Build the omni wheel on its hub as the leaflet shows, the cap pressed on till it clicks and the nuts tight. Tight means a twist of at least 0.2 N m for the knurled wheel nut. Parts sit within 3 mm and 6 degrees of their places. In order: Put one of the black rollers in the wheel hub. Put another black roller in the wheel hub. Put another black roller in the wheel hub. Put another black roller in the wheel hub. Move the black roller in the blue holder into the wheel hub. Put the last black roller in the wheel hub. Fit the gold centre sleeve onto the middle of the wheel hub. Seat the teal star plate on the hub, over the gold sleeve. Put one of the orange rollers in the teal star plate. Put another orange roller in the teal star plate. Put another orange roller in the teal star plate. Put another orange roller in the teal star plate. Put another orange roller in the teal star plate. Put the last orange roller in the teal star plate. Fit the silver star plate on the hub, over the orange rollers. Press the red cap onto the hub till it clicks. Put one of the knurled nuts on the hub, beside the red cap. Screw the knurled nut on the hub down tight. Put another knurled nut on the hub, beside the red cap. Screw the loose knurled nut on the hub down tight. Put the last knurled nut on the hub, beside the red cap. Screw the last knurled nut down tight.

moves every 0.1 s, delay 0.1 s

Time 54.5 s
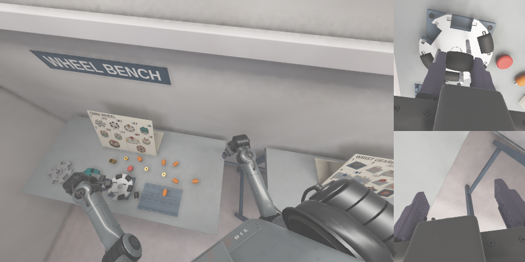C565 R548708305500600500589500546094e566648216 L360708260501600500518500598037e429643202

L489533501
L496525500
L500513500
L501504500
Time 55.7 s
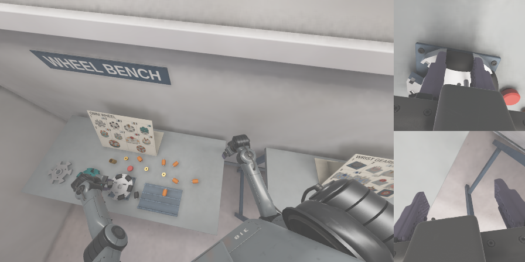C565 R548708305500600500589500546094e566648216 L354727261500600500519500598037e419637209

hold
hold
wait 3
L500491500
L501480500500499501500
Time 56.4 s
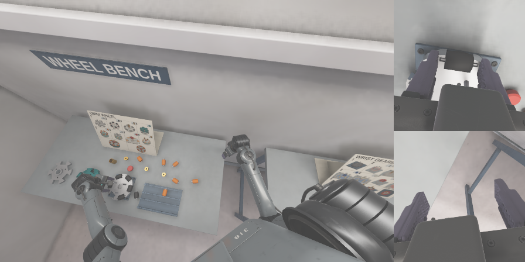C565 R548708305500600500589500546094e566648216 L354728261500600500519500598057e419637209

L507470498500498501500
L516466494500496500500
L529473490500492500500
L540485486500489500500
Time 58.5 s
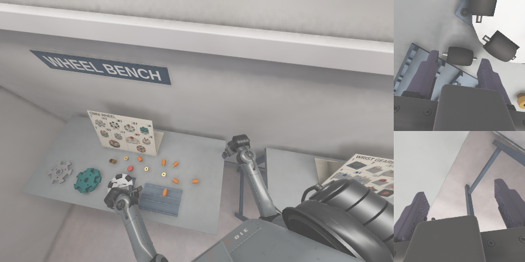C565 R548708305500600500589500546094e566648216 L397728245500600500478500598057e458651183

L500508499
hold
hold
L500500500500500500467
L500500500
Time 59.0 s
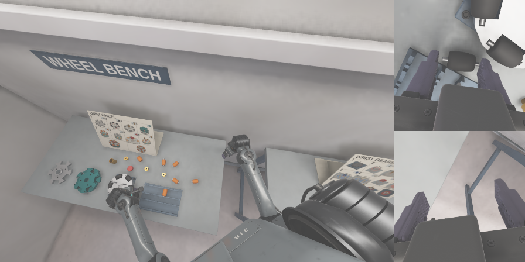C565 R548708305500600500589500546094e566648216 L397731244500600500479500598057e458651185

hold
hold
hold
hold
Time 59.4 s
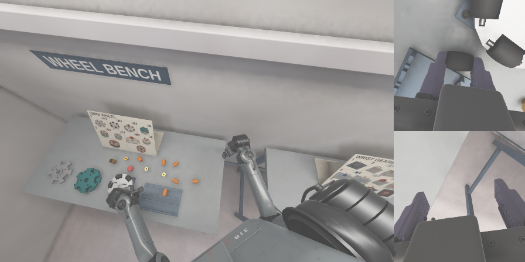C565 R548708305500600500589500546094e566648216 L397731244500600500479500598037e458651185

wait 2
L500490500
L498479500500499500500
L491469500500496500500
L484463500500492500500
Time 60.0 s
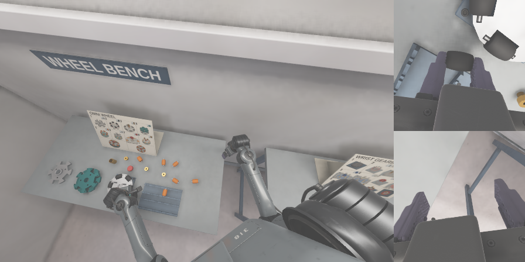C565 R548708305500600500589500546094e566648216 L396725244500600500477500597037e458651183

L475465500500488500500
L468472500500484500500
L466479501500483500500
L465484501500483500500
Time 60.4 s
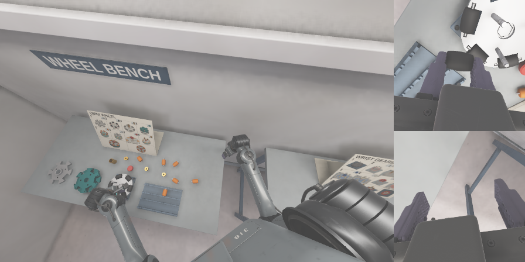C565 R548708305500600500589500546094e566648216 L387712244500600500461500592037e450651183

L465489500500483500500
L466493500500483500500
L466498500500483500500
L467504500500484500500
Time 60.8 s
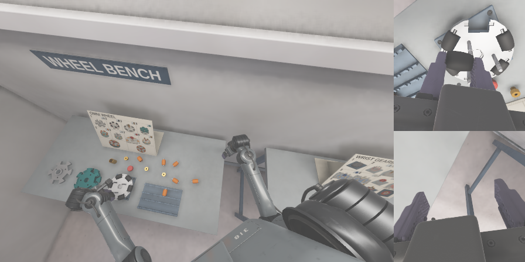C565 R548708305500600500589500546094e566648216 L369707245500600501436500577037e440649190

L474519500500488501500
L483534500500492501500e494494519
L494534501500496500500
L499524501
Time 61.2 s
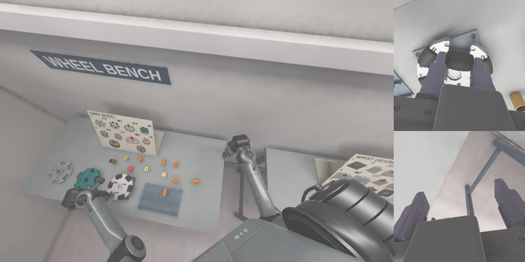C565 R548708305500600500589500546094e566648216 L360717245501600500424500565037e434646199

L500511500500500501500
hold
hold
hold
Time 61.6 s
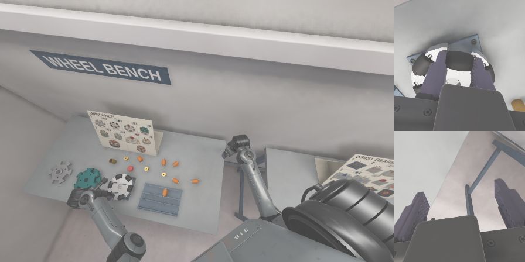C565 R548708305500600500589500546094e566648216 L359721245500600500424500565037e434645201

L500508501
L501515501
L501514501
L500511500500500500520
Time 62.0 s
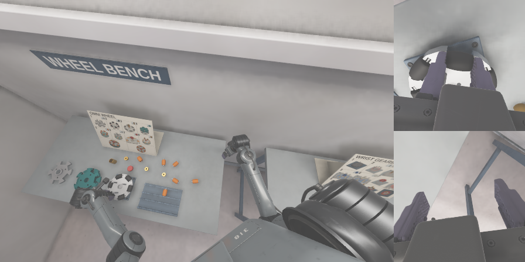C565 R548708305500600500589500546094e566648216 L360726245500600500424500565037e433644203

L499506500
hold
hold
hold
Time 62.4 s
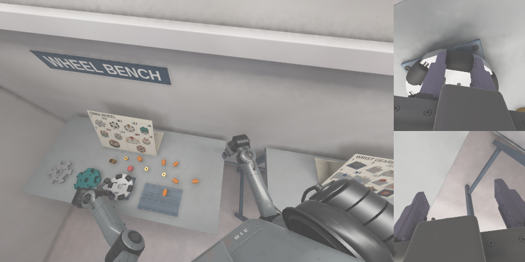C565 R548708305500600500589500546094e566648216 L359728245500600500424500565039e432644204

hold
hold
hold
L500489500
L501476500499501500500
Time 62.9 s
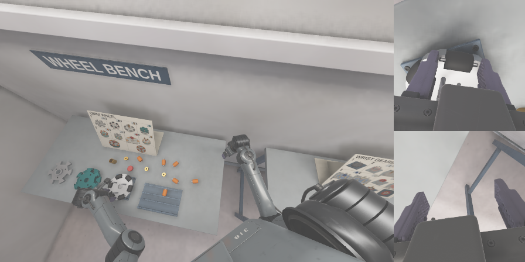C565 R548708305500600500589500546094e566648216 L359728245500600500424500565057e433644204

L503466500499505500500
L506462500500510500500
L509473499500514500500
L512487499500518500500
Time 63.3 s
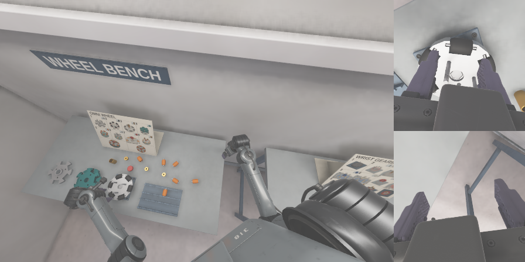C565 R548708305500600500589500546094e566648216 L361714245500600500429500571057e434646198

L513495499500519499500
L513498499500519499500
L512499499500519500500
L512500499500519500500
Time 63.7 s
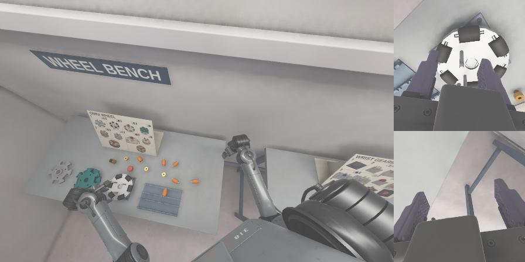C565 R548708305500600500589500546094e566648216 L366710245500600500448500586057e438648192

L512500499500519500500
L512500499500519500500
L512499499500519500500
L512499499500519500500
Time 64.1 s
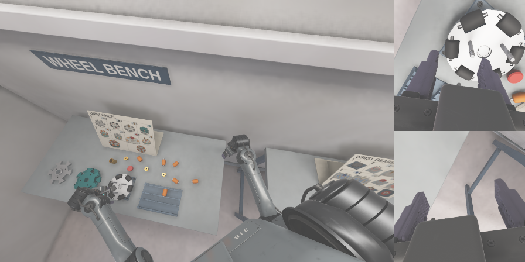C565 R548708305500600500589500546094e566648216 L372710244499600500479500598057e442649188

L512499499500518499500
L513500499500518499500
L512500499500519500500
L512500499500519500500
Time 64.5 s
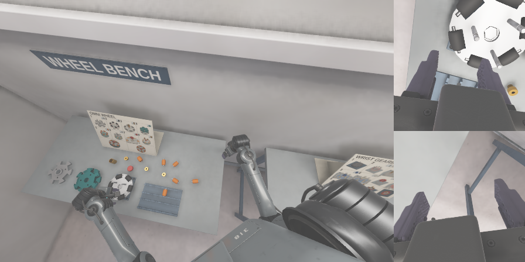C565 R548708305500600500589500546094e566648216 L377710244500600500508500600057e445650185

L512499499500519500500
L512499499500519500500
L512499499500518500500
L512499499500518500500
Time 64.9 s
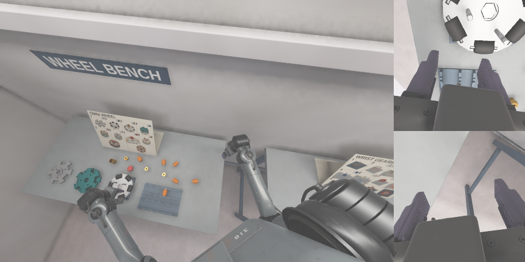C565 R548708305500600500589500546094e566648216 L382709243500600500537500593057e449651182

L513500499500519500500
L513500499500519499500
L512499499500519499500
L511499499500519500500
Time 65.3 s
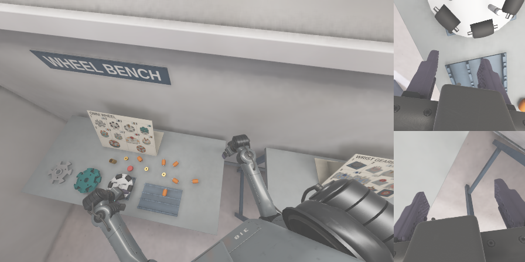C565 R548708305500600500589500546094e566648216 L388709243500600500561500579057e453651180

L512500499500518500500
L512500499500517500500
L510499500500514500500
L506499500500510500500
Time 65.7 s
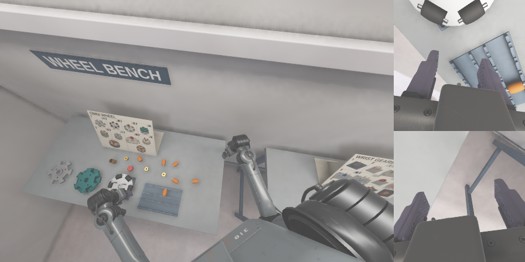C565 R548708305500600500589500546094e566648216 L393709242500600500581500559057e456651177

L503500500
hold
L500500500500500500500
hold
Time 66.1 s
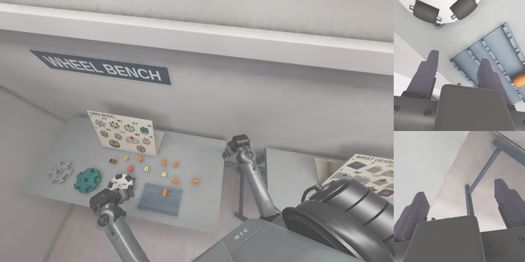C565 R548708305500600500589500546094e566648216 L395709242500600500586500551057e457651176

B500500499
B503499492
B508496478
B513493463
B517490449
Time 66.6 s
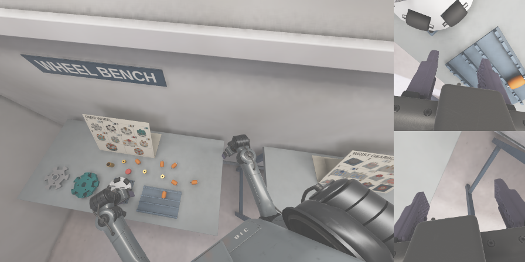C566 R548708305500600500589500546094e566648216 L395709242500600500586500551057e457651177

B519488439
B521486433
B523486431
B523487433
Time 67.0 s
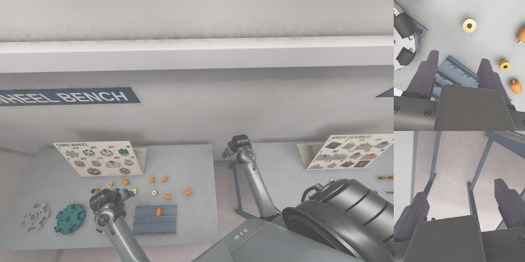C565 R548708305500600500589500546094e565648216 L395709242500600500586500551057e457651173

B520488438
B517490446
B514492458
B509495473
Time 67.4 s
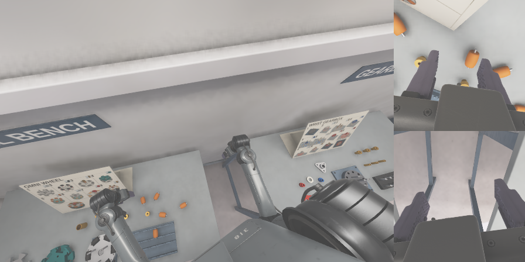C565 R549708305500600500589500546094e565648216 L395709242500600500586500551057e457651175

B504498489
hold
hold
hold
